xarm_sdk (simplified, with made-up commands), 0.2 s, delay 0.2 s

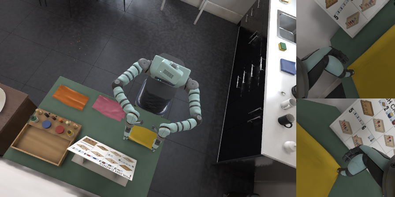R 744 -110 843, 2 0 -100, 100 1 2, 30, tips 13 18 104, 18 61 105, 4 61 105. L 743 105 844, 1 0 -100, -100 0 -1, 30, tips 13 -18 105, 18 -61 105, 3 -61 105. Base. Camera 1077 -87 2214, -45 1 -89, -35 92 19
right.set_servo_cartesian([744.4, -110.5, 842.7, 179.1, 0.3, 90.4])
right.set_gripper_position(315)
right.move_thumb(12.6, 18.3, 104.2)
right.move_index(18.0, 60.7, 105.2)
right.move_middle(3.6, 60.9, 105.0)
left.set_servo_cartesian([742.8, 104.6, 844.0, -179.2, 0.1, -89.8])
left.set_gripper_position(317)
left.move_thumb(12.6, -18.1, 104.5)
left.move_index(17.7, -60.6, 105.1)
left.move_middle(3.3, -60.9, 104.8)
base.move(0.0, 0.0, 0.0)

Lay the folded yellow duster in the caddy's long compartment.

right.set_servo_cartesian([744.8, -110.5, 847.0, 179.1, 0.5, 90.2])
right.set_gripper_position(317)
right.move_thumb(12.8, 18.0, 104.2)
right.move_index(18.0, 60.8, 105.2)
left.set_servo_cartesian([742.9, 104.5, 847.6, -179.2, 0.1, -89.7])
left.set_gripper_position(319)
left.move_thumb(12.8, -17.8, 104.5)
left.move_index(17.6, -60.7, 105.1)
left.move_middle(3.4, -61.0, 104.8)
base.move(0.0, 0.1, 0.0)
